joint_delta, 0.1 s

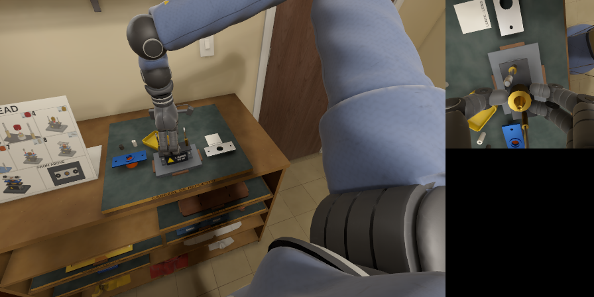R joints 122 40 -120 123 -70 15 20, 639 -198 103, 0 0 -100, -86 51 0, 31, tips 0 -29 159, 15 25 160, -15 25 160. Torso joints 629. Base. Camera 123 -53 588, 58 -41 -70, -57 -82 0

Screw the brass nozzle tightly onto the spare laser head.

R505497493499506502260501t500501500i500500500m500502500 B500500500
